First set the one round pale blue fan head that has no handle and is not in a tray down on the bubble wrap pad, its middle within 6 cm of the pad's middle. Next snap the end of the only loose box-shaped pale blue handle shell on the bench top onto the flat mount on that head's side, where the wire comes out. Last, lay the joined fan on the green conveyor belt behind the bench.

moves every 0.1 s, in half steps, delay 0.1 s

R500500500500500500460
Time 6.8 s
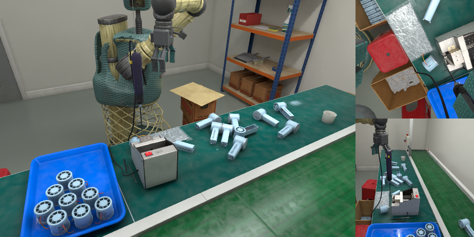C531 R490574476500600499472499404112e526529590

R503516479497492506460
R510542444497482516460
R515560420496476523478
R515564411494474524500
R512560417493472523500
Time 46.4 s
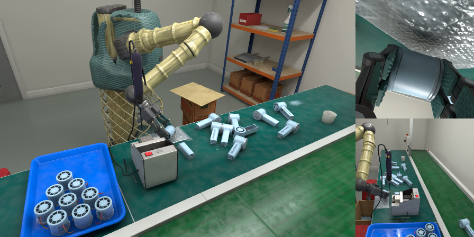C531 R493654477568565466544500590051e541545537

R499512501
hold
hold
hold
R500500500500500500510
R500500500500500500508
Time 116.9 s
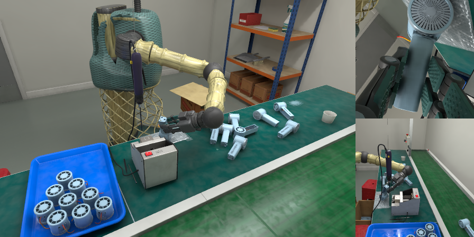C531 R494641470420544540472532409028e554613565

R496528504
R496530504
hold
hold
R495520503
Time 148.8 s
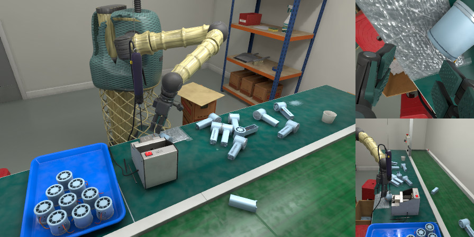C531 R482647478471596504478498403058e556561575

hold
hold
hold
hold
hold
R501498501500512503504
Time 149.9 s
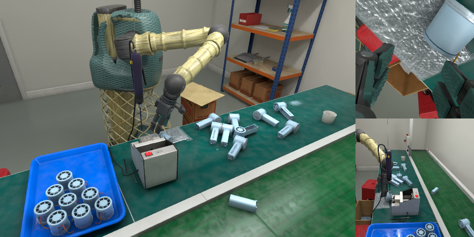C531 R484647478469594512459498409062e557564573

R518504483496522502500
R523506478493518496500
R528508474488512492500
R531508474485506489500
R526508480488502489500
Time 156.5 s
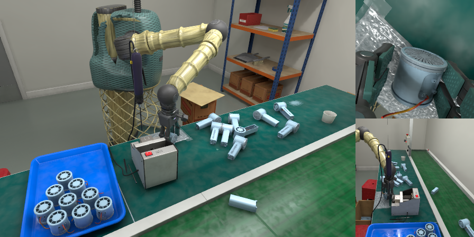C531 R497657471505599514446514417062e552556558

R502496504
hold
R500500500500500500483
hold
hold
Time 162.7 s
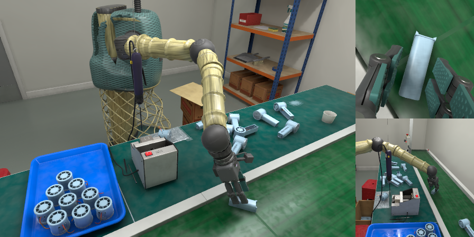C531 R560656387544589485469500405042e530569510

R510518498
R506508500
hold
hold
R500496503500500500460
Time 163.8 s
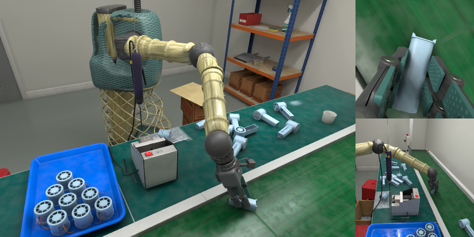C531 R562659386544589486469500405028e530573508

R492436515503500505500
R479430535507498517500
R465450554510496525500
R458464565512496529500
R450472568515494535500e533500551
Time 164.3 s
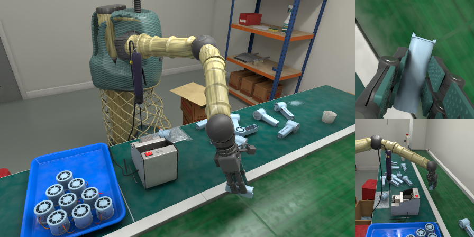C531 R558647393536593489470500405028e533565515

R446472572515494537500e532504548
R449472575515494537500
R449472575516494536500
R447472574518496537500
R447474574516496539500
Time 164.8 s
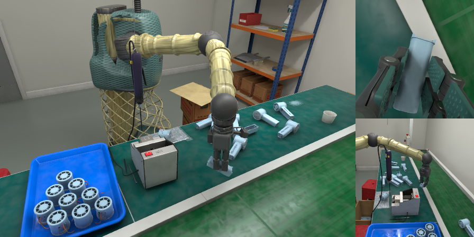C531 R544639412505600502474503403028e542564528

R449472575515494537500
R449472575515494537500
R446474572516494536500
R443480570518494537500
R440486567515496537500
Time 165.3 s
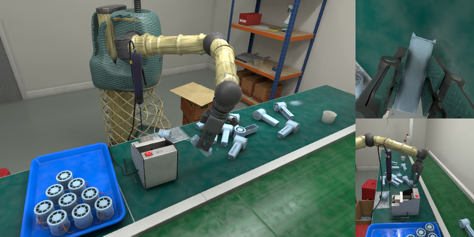C531 R530632431473595514477508403028e549568542

R436492566515496537500
R431496567515496537500
R431496565515494537500
R434496564516494539500
R431496565516496539500
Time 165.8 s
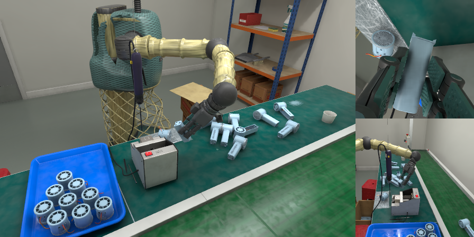C531 R512630448443579523478513403028e554578554

R433498563516496536500
R434498562515494535500
R438496560515494535500
R453496546510496528500
R468498530507498519500
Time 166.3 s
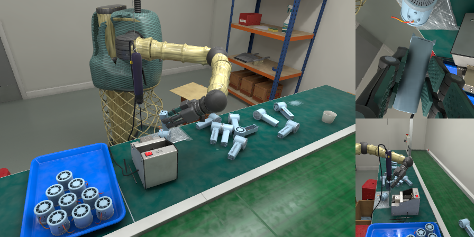C531 R494629465421553529478519404028e557592566

R482500514
hold
hold
R513522506
R523542510499500501500
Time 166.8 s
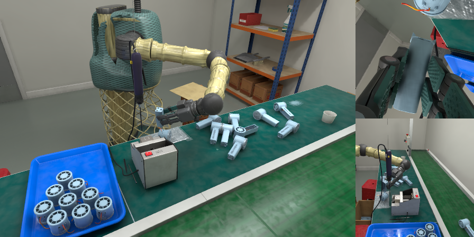C531 R490629469416546530477520405028e558596569

R519546509
R510536507
R503522505
R502512504
R499506501
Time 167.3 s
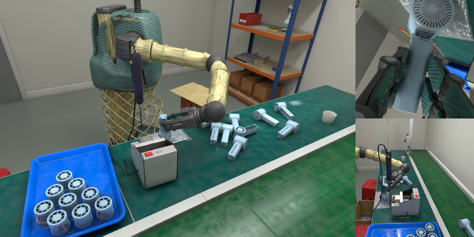C531 R494639471416545530477519405028e557602571

hold
hold
hold
R500502503e500496500
R500506503e500498500
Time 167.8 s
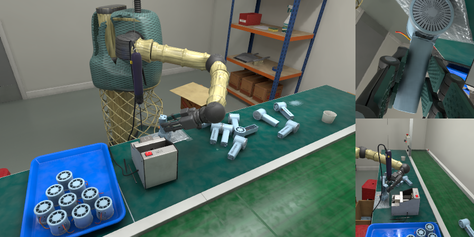C531 R494640471416545530477519405028e557602571

R500506503
R501506501
R501510501
hold
R499510501
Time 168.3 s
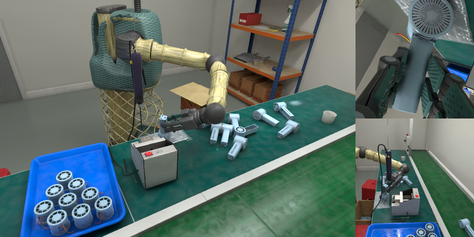C531 R494641471415544529477519405028e557603572

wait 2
R499512501
R499516501498502496500
R497520500500502494500
R496522502500500494500
R496526502498500493500
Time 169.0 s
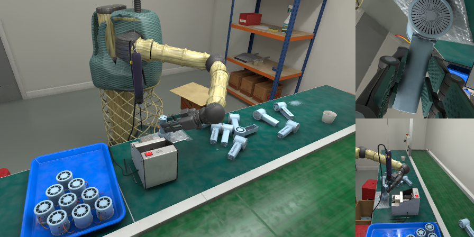C531 R494641471416545530476519405028e557603571

hold
R496528502
hold
hold
R496530502498502490500
R495534503
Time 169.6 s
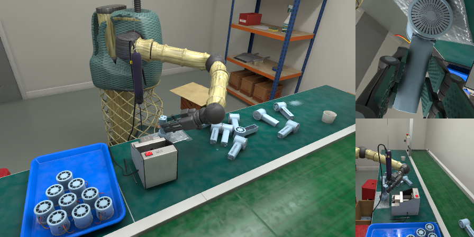C531 R494641471416545530476519405028e557603571

R495538503498500490500
R495538503498500490500
R495536503
R495536503498502490500
R495536503
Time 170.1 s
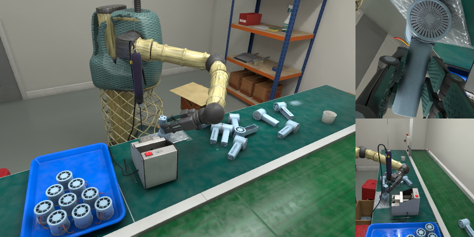C531 R494642471417547530477519405029e557602571

hold
hold
R495524503497500495500
R497518503498500496500
R499510501500500497500
R499502501500500500500
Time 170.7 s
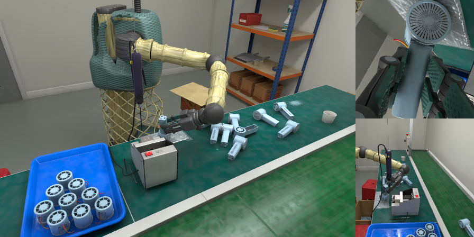C531 R494643471417547530477519405028e557602571

R500494503
R500484503
R499470501
R500466500
R500470500
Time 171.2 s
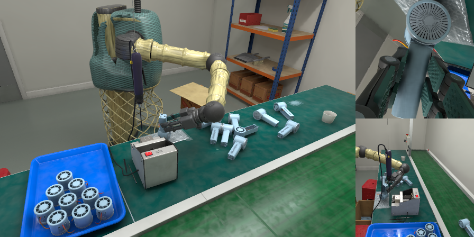C531 R494639471417547530477519405028e558600572

R500478500
hold
hold
R501500501
hold
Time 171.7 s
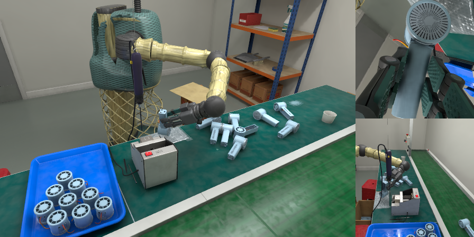C531 R494635471417547530477519405028e558598572

hold
R499500501
hold
R499502501
hold
hold
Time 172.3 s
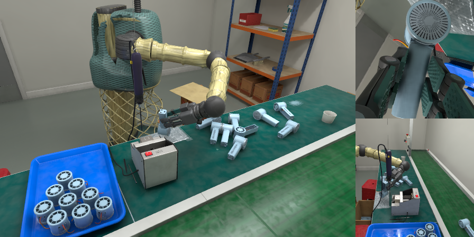C531 R494635471417547530477519405028e558598572

hold
R527492473495500485500
R557486446490502469500
R567484434487504464500
R567486434485506463500
R569484433485506463500
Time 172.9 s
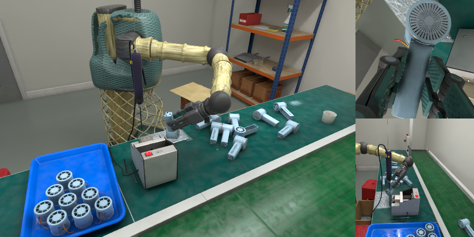C531 R503633462427562528478518404028e557589565

R569482433485504463500
R569484433485504463500
R569484433485504463500
R566488436487504461500
R563492436485506460500
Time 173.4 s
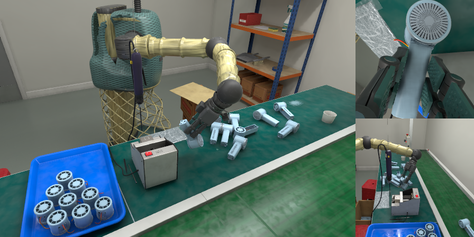C531 R522629444453586521479512403028e553574551

R556502437484506461500
R550512438485504463500e478460462
R546518439485504463500
R545522441484506461500
R542524441484506461500
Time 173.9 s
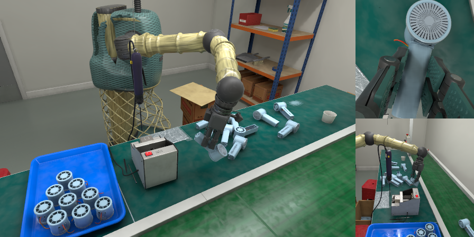C531 R537630427485598511478508403028e547563539

R542524441485504463500
R542524441485504463500
R542522441485506463500
R542522441484506461500
R542522441484504461500
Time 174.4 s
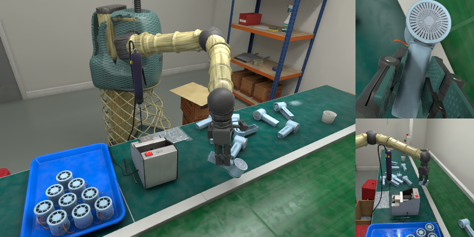C531 R548637411519598499475504403028e541560529

R541522443484504464500
R539524444487506467500
R537528450489504474500
R537530455490502478500
R536530460493502483500
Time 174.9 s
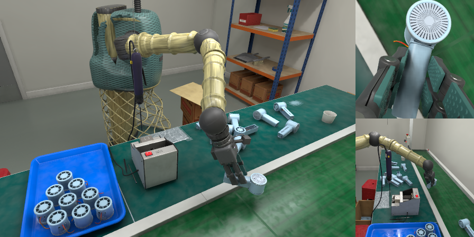C531 R559644395547587486472500404028e535561518

R531530463494504486500
R523524475495502490500
R515514484497502492500
R507504493
R501500499499500499500
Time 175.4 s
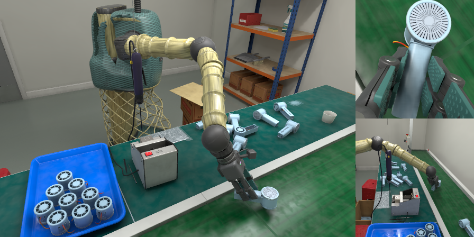C531 R567651387556581482470500404028e530567510

hold
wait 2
R499496501
hold
R499494501
hold
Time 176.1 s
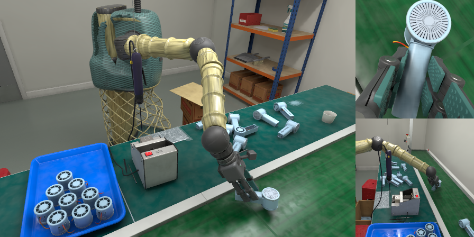C531 R567652386557580482470499404028e530567510

hold
R501498501
hold
R499502501
R499508501
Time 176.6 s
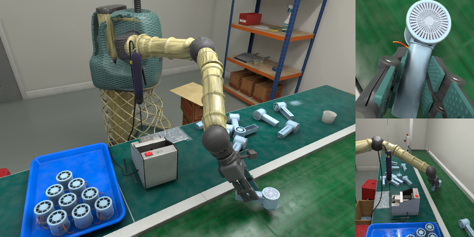C531 R567651386557580482470499404028e530567510

R499514499
R500514497
R498510496
R497508495
R497508495
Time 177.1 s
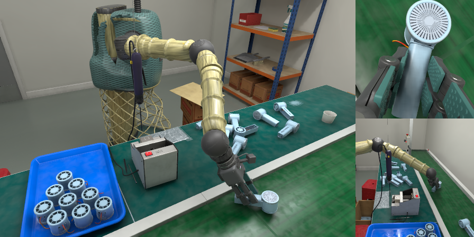C531 R567655385557580482470499404028e530570509

R498508496
R499504499
R500502500
R500500500
R500500500
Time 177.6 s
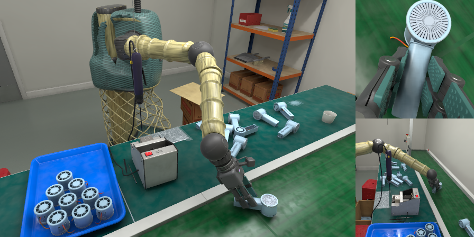C531 R566657384557580482470499404028e529571507

R499500501
hold
hold
hold
R500498500
hold
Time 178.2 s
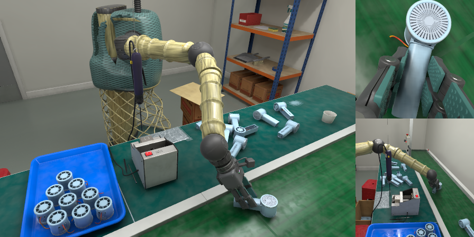C531 R566658384557580482470499404028e529572507

R499500501
R500498503500500500510
hold
R500498500
hold
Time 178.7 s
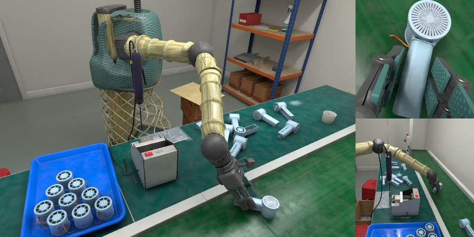C531 R566658384557580482470499404038e529572507

R499500501
R500500503500500500490
hold
hold
hold
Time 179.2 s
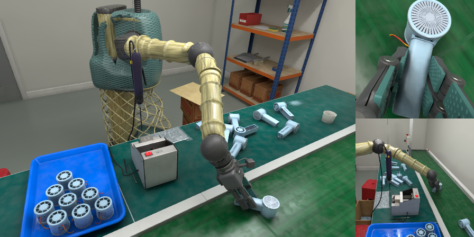C531 R566658384557580482470499404029e528572507

hold
hold
R499498501500500500523
hold
hold
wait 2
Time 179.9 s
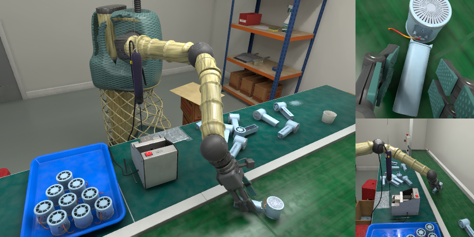C531 R566658384557580482470500404052e528572507

hold
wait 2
R520484499497502492520
R538472497493506483500
R545466498493506481500
R540470498493506481500e505490507
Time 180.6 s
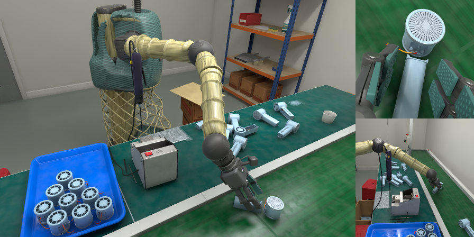C531 R572655383562575478468499405052e529570507

R530476497495504485500
R518484500497502492500
R510490501498502496500
hold
hold
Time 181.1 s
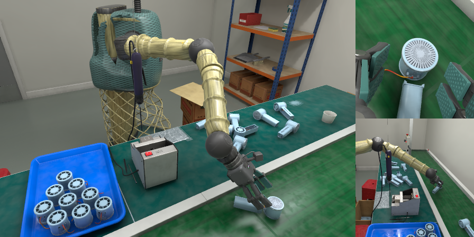C531 R577650383568568474465500406072e529568509

hold
hold
R515514498
R531528490500500500497
R535534488
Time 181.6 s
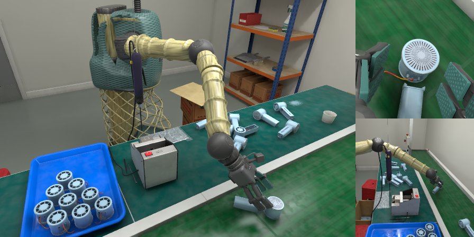C531 R580652382568568474465500406072e529569508

R526526491
R517514496
R511506497499500499497
hold
hold
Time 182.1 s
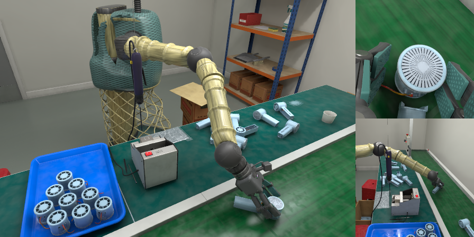C531 R585658380568568474465500406069e528577505

R500496503500500500476
hold
hold
R501500501
hold
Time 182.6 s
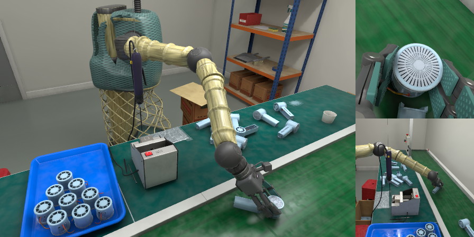C531 R585658380568568474465500406052e527577505

R501498501500500500492
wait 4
R501500501
hold
hold
R501474501500498500500
R503448503497496500500
R499446507493490499500
R493464510489482498500
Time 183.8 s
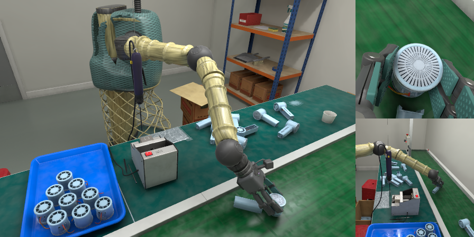C531 R586653380569568475467499406052e528574506

R488484511487474496500
R485496514484470497500
R485496516483468495500
R487492518483468495500
R484494518484468497500
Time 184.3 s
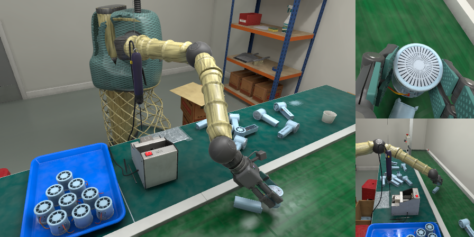C531 R583649383576563483489487401052e526571504

R484496515484468497500
R484498515483468495500
R485496516481468497500
R484496518483470498500
R484496515484470497500
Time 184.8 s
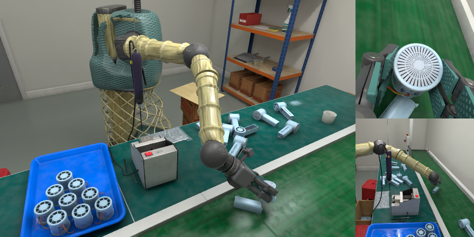C531 R579648387581559497518471406052e523572501

R484496515483468495500
R485498516483468495500e491518489
R487496518484468497500
R484496518484468497500
R482494517484470497500
